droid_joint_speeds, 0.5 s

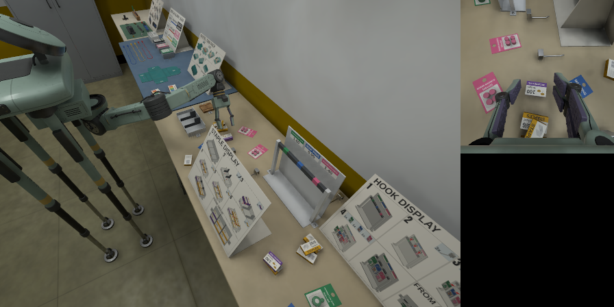R joints 45 111 -101 79 -98 106 118, 799 -213 98, -6 -61 -79, -100 4 5, 60. Torso joints 619. Base. Camera 416 -1046 847, 30 62 -73, 89 -45 -2

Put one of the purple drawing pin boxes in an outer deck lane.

[0.39, -0.04, 0.30, 0.24, 0.17, -0.37, -1.15, 0.50, 0.000, 0.000, 0.000, 0.000]
